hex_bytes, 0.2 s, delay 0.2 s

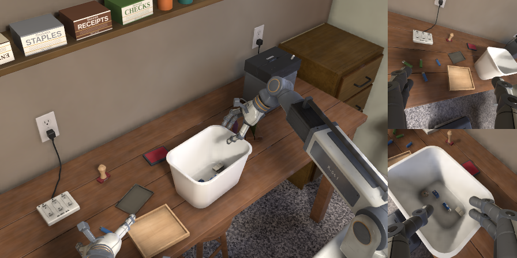R 146 940 1095, -60 80 4, -7 -9 99, 58, tips 0 -40 146, 12 36 147, -12 36 147. L -200 896 632, -10 58 81, 84 -39 39, 126, tips 0 75 145, 12 -74 147, -12 -74 147. Camera 1176, 2 65 76, 100 -2 0

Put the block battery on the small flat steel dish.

8237A29268FB7D46D09C180080B80C80081780B80081780B800800800800800800000800800800800800800800800800
